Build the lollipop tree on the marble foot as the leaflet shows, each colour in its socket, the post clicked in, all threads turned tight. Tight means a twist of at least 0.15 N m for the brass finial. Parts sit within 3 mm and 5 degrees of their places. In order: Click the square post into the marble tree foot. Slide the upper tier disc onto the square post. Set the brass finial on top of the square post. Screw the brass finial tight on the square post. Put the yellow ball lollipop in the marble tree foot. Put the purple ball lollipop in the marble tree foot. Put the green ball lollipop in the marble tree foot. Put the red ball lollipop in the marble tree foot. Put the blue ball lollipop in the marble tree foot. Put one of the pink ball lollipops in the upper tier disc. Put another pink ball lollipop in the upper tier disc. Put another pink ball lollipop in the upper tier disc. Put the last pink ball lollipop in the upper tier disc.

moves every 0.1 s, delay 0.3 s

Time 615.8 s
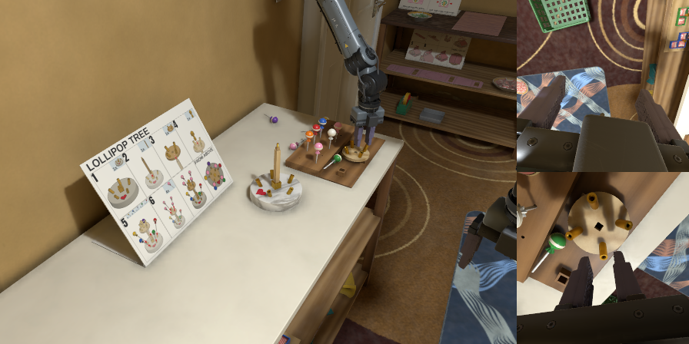C534 R589682556500600500597500524029e545556591 L594627361500600500432500573094e656584427

R500518500
R500517499
R500510500
hold
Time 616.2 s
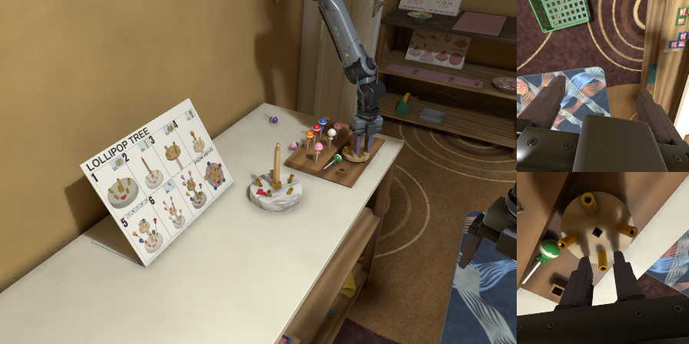C534 R590690556500600500597500523029e548560589 L594627361500600500432500573094e656584427

R499500501
R500500500500500501471
hold
hold
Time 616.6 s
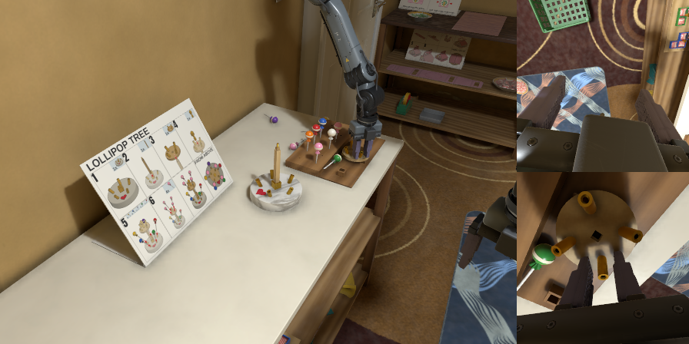C534 R590694556500600500597500523029e550563587 L594627361500600500432500573094e656584427

hold
hold
hold
R500497500
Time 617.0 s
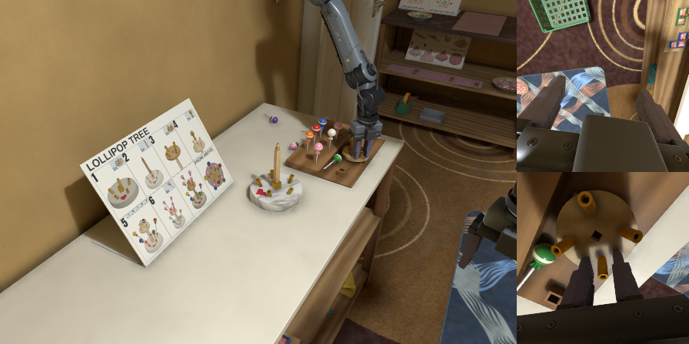C534 R590694556499600500597501523019e550564587 L594627361500600500432500573094e656584427

R500483500
R499468500
R499461501
R500464500
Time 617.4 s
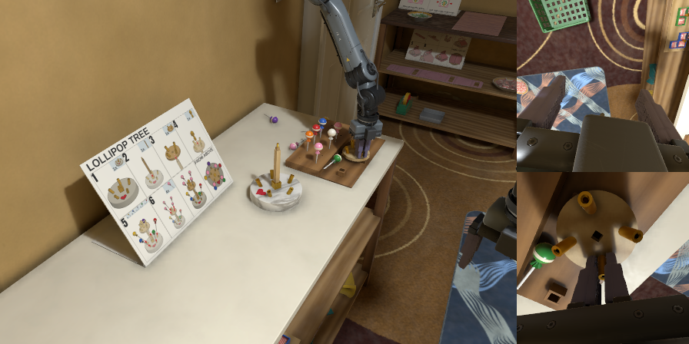C534 R590693556499600500597501523011e550563587 L594627361500600500432500573094e656584427

R501478499
hold
hold
R500500501
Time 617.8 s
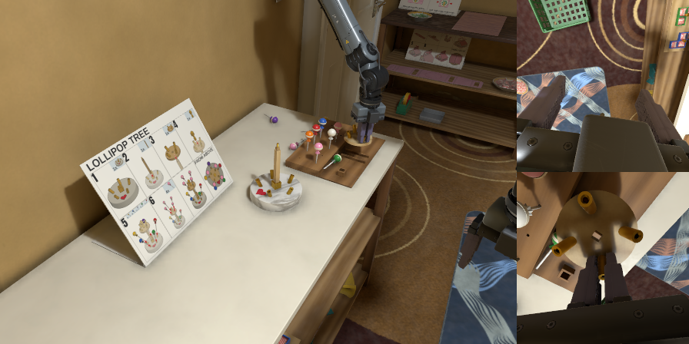C534 R589677556499600500597501523011e545554593 L594627361500600500432500573094e656584427

R497498499501499499500
R484488488501492499500e488490496
R469477477500485500500e480481495
R462472472500482500500
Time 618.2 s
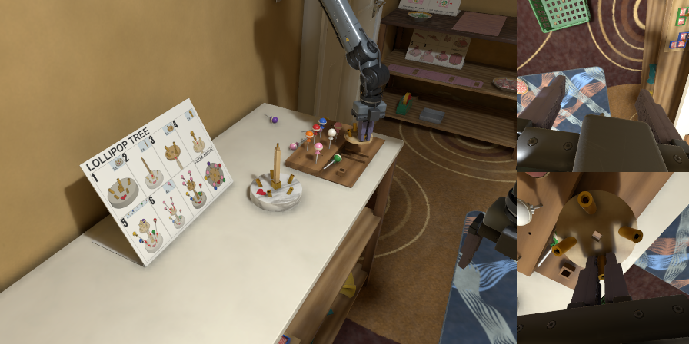C534 R590676556500600500597500523011e545553594 L594627361500600500432500573094e656584427

R462472472500482500500
R462473472500482500500
R462473472500481500500
R462472472500481500500
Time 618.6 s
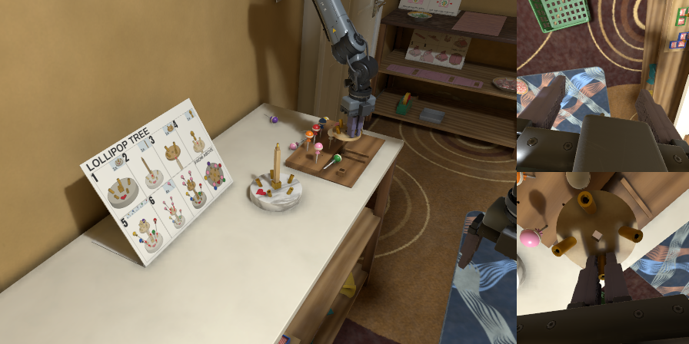C534 R576667546500600500590500544011e538546592 L594627361500600500432500573094e656584427

R463473472501482500500
R463475472501482500500
R462477471500481500500
R460480471500481500500
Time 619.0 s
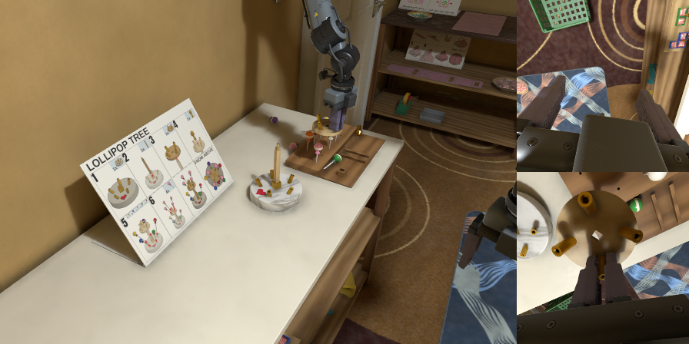C534 R559654534500600500573500568011e532538590 L594627361500600500432500573094e656584427

R459484471500482500500
R459490469500482500500e488501476
R459498469501482500500
R466511474500486500500
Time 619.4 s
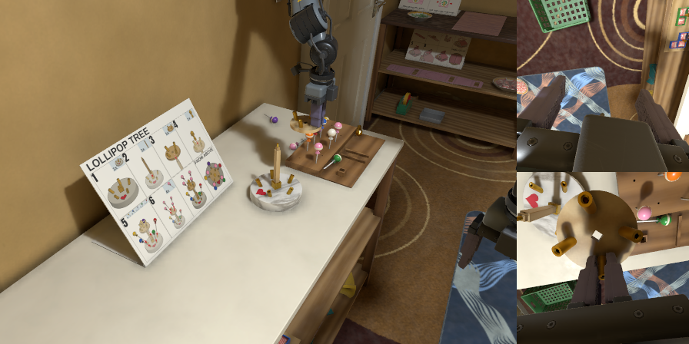C534 R542645521500600500551500586011e527535585 L594627361500600500432500573094e656584427

R477520482500490500500
R489516492
R496506498500498501500
hold
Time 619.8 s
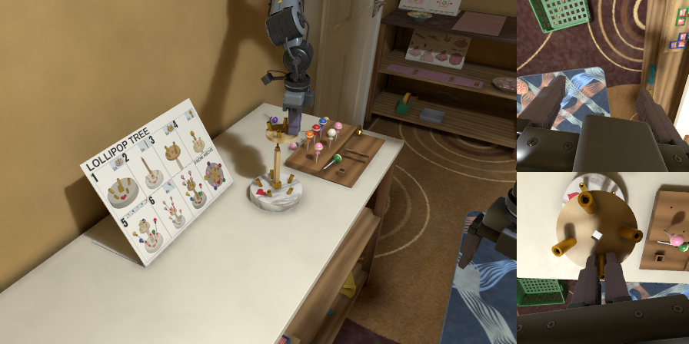C534 R526646510501600500529499596011e522538574 L594627361500600500432500573094e656584427

hold
hold
R501501499499501500500
R501503499
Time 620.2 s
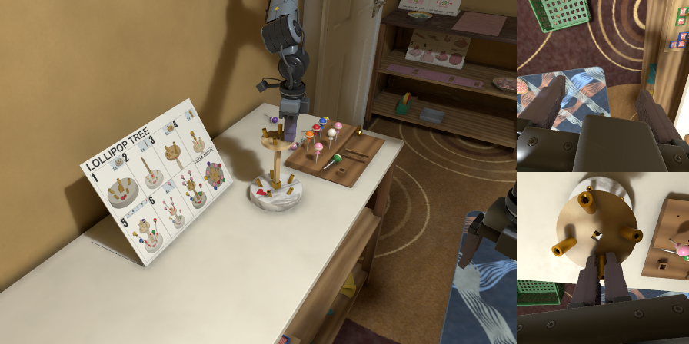C534 R524649508500600501526499597011e522540571 L594627361500600500432500573094e656584427

R500505500499501500500
R500505500
R500505500
R500504500
R500502500
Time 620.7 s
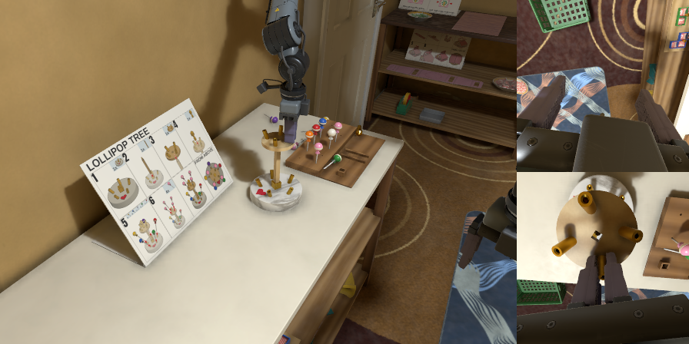C534 R524650508500600499527501596011e523541571 L594627361500600500432500573094e656584427

hold
hold
R499501500
R499502500500499500500
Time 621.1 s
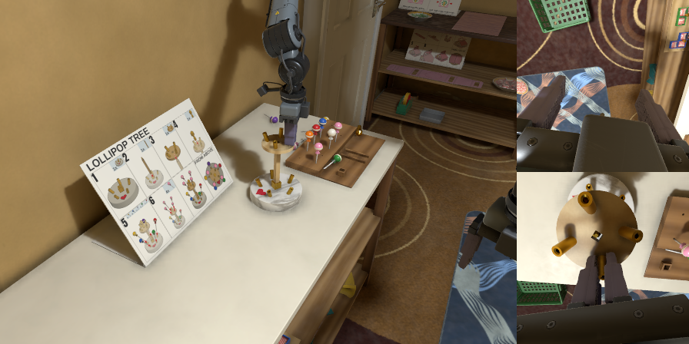C534 R524652508500600499527501596011e523541571 L594627361500600500432500573094e656584427

R499502499
R499503499
R500504500
R500505501501500500500
R500505500
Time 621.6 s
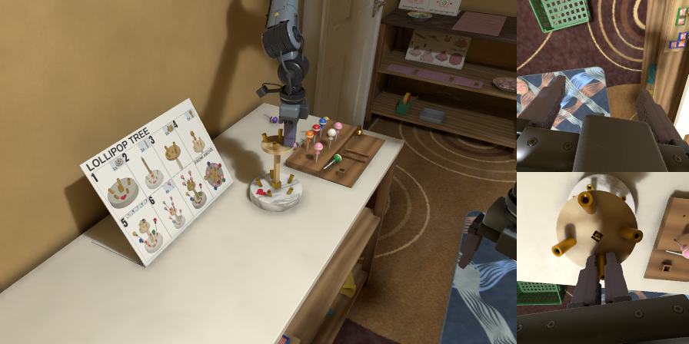C534 R524653508500600499526501596011e523542571 L594627361500600500432500573094e656584427

R500505500
hold
R500501500
R500500500
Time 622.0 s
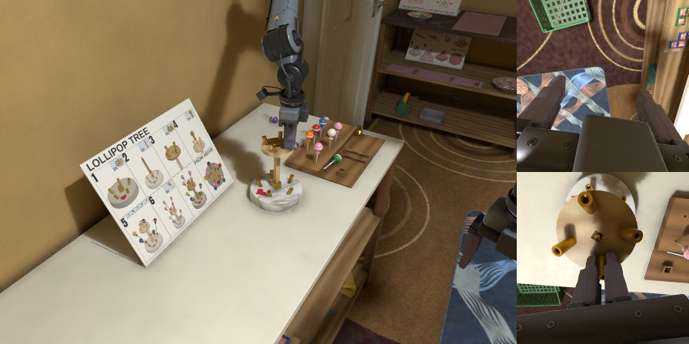C534 R524655508500600500526500596011e523543570 L594627361500600500432500573094e656584427

hold
hold
hold
hold
hold
R499500500500500500518
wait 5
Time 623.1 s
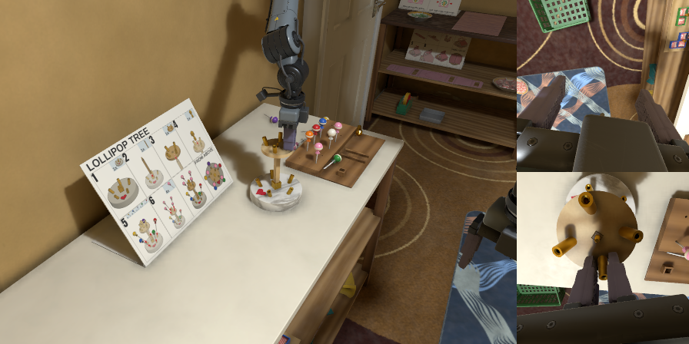C534 R524656508500600500526500596024e523543569 L594627361500600500432500573094e656584427

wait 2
R503478503500499500494
R506461509500496500500
R514476523500490500500
R525501536500484500500
R531513542500481500500
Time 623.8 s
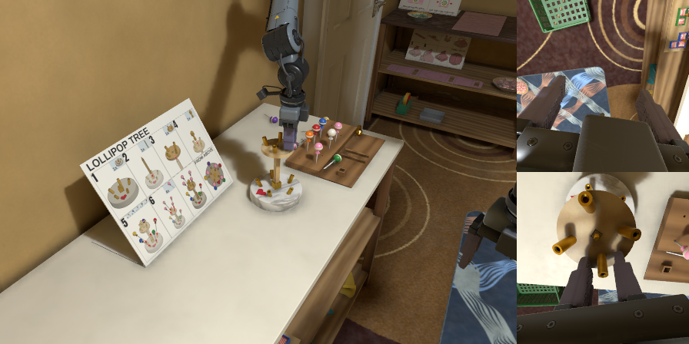C534 R524652509500600500526500597029e523541571 L595627361500600500432500573094e656584427

R530514542500481500500
R529515542500482500500
R529515542500482500500
R529515542500481500500
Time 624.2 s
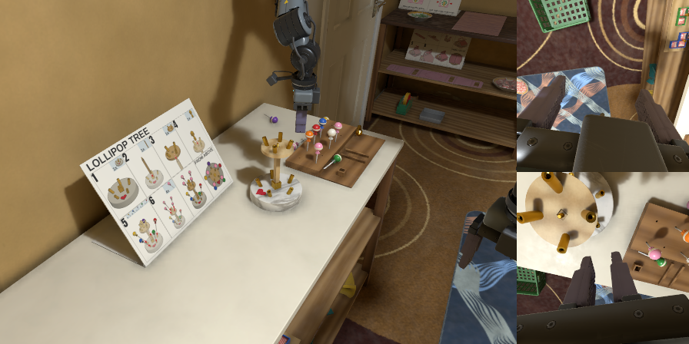C534 R534648522500600500505500600023e525535583 L595627361500600500432500573094e656584427

R529515542500481500500
R529515542499481500500
R529515542499481500500
R529515542500481500500
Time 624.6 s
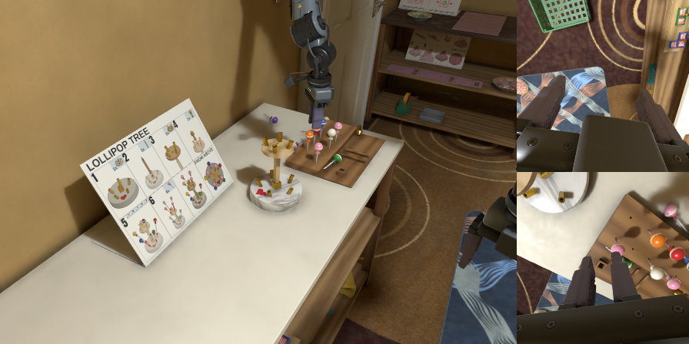C534 R547655540500600500476499597023e530531592 L594627361500600500432500573094e656584427

R529515542500481500500
R529515542500482500500
R529514542500482500500e506509502
R529514542500481500500
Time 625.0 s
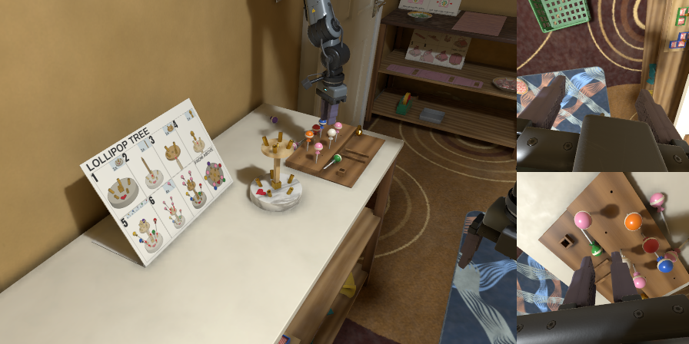C534 R560662559500600500449500586023e534530598 L594627361500600500432500573094e656584427

R528515541499481500500
R530515543500481500500
R529515542500481500500
R529515541500481500500
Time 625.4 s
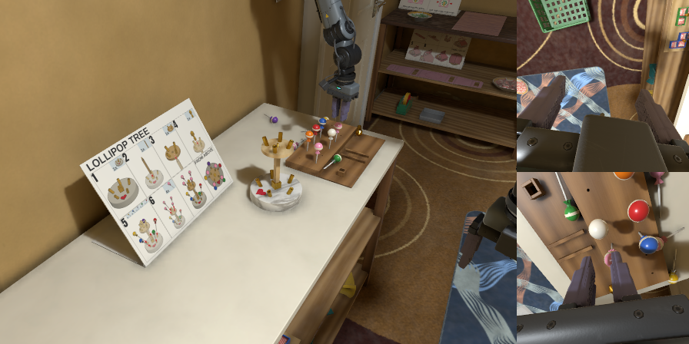C534 R573668577500600500427500568023e537533599 L594627361500600500432500573094e656584427

R529515542500482501500
R529515542500482501500
R528516540500482500500
R522523531500486500500
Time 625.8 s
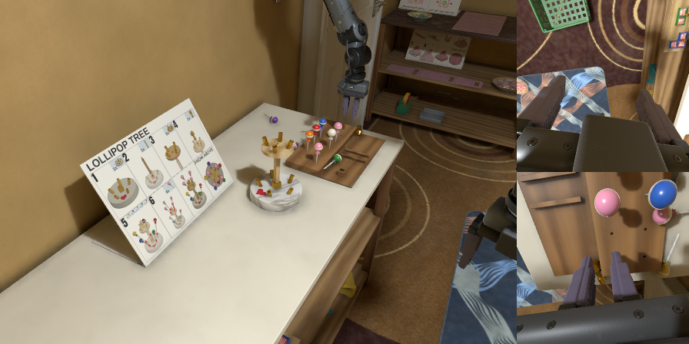C534 R586675596500600500410500544023e543542600 L594627361500600500432500573094e656584427

R515528520500491500500
R508519509500495500500
R502506503
hold
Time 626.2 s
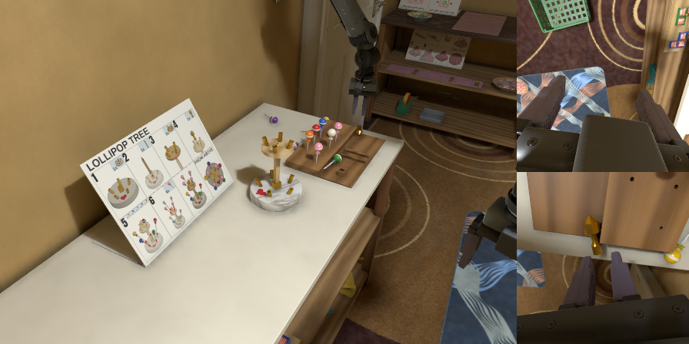C534 R598683613500600499402500520023e554554599 L594627362500600500432500573094e656584427

hold
R500511499501502500500e503509494
R500521498501503500500
R501525496500503500500
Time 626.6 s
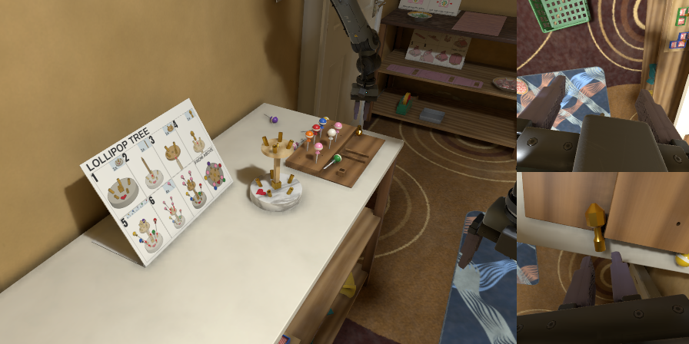C534 R600688615500600499401500516023e558559598 L594627361500600500432500573094e656584427

R501522498501503500500
R501513500501502500500
hold
hold
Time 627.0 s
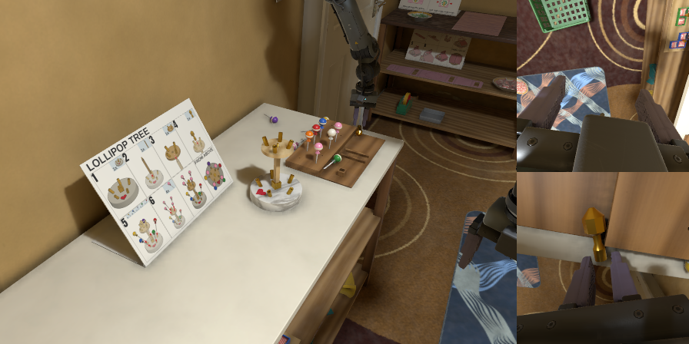C534 R600696614500600500402500519023e562564595 L594627361500600500432500573094e656584427

R499500500500500500476
hold
hold
hold
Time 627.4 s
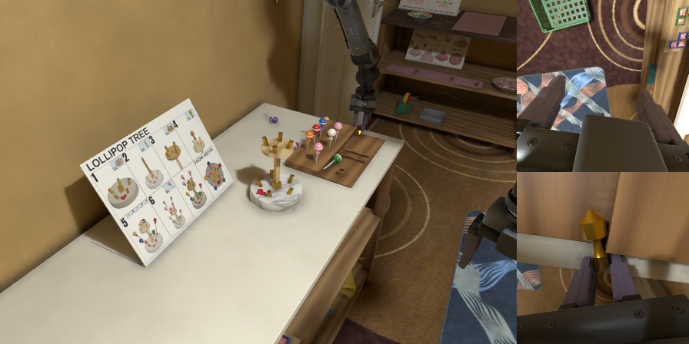C534 R600699614500600500402499521023e564566594 L594627361500600500432500573094e656584427

hold
hold
hold
hold
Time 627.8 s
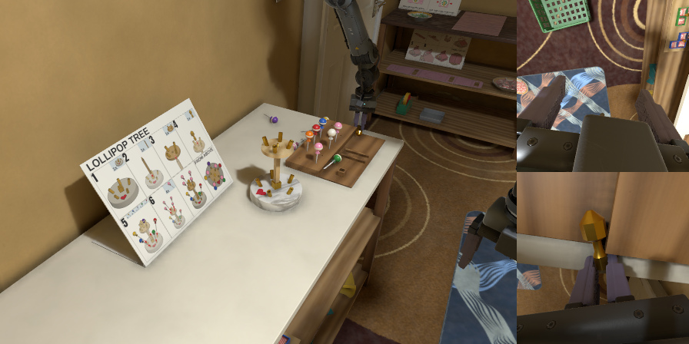C534 R600699614500600500402500521015e564566594 L594627361500600500432500573094e656584427

R504495497
R508491493
R512494489
R514499488
R511504490
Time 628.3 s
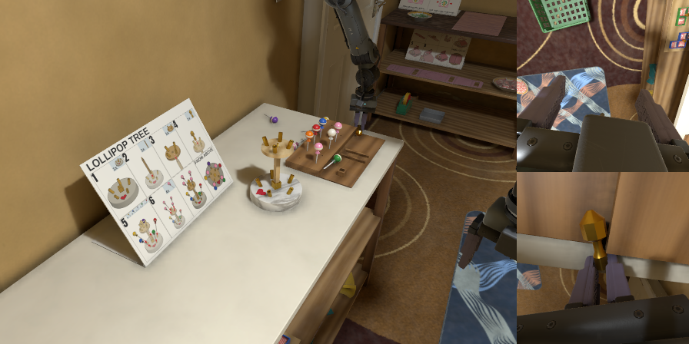C534 R601698614500600501402499521015e563566594 L594627361500600500432500573094e656584427

R506507495500500500510
R502506499
hold
hold
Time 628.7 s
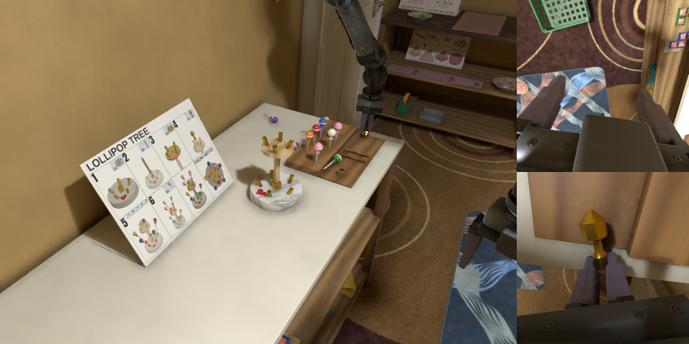C534 R606698609500600501402499521015e564567594 L594627361500600500432500573094e656584427

hold
R500500499
hold
hold
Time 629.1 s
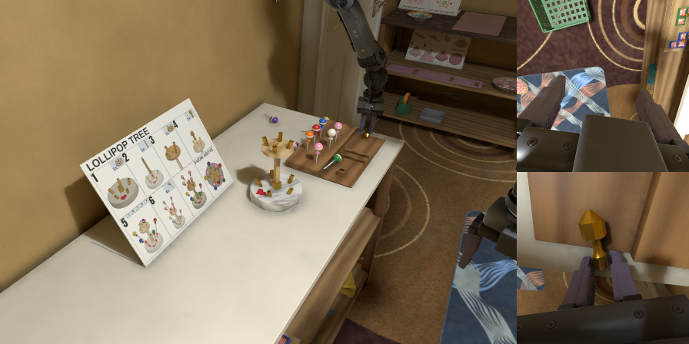C534 R606699609500600501402499521025e565568593 L594627361500600500432500573094e656584427

hold
R499485496504500499512
R498472491509500498500
R495478486514500497500
